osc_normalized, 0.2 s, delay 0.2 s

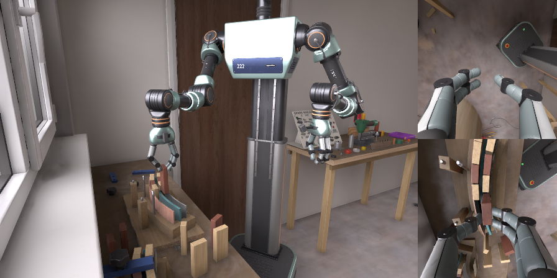R 597 -169 1001, -2 0 -100, -82 57 2, 11, tips 0 -15 145, 12 14 147, -12 14 146. L 305 299 1017, 0 -1 -100, -75 -66 1, 23, tips 0 21 145, 12 -19 146, -12 -19 146. Base. Camera 1282 380 1320, -85 -46 -25, -47 88 -1

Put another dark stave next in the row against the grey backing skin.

[0.000, 0.000, -0.008, 0.000, 0.000, 0.000, 1.00, 0.000, 0.000, 0.000, 0.000, 0.000, 0.000, 0.000, 0.000, 0.000, 0.000, 0.000, 0.000, 0.000, 0.000, 0.000, 0.62, 0.000, 0.000, 0.000, 0.000, 0.000, 0.000, 0.000, 0.000, 0.000, 0.000, 0.000, 0.000]
